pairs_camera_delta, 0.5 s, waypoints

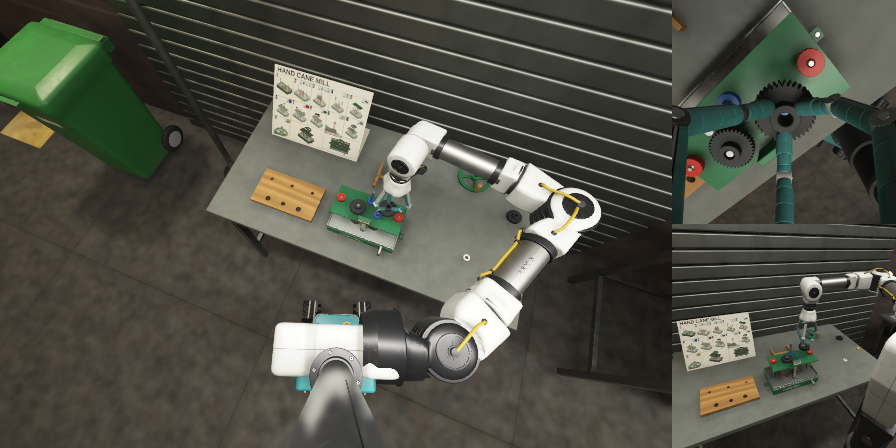R 176 -60 994, 1 36 93, -6 93 -36, 21, tips 0 -16 198, 14 9 200, -15 9 199. Base. Camera 1146, 0 -36 -93

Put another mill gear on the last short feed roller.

position x=-29 y=+2 z=+11 rotation rx=+0.1 ry=-0.3 rz=+0.1 grip=-15 thumb thumb_x=+0 thumb_y=+13 thumb_z=-5 index index_x=-23 index_y=-10 index_z=-9 middle middle_x=+22 middle_y=-12 middle_z=-9 | base forward=+0 left=+0 turn_left=+0.0
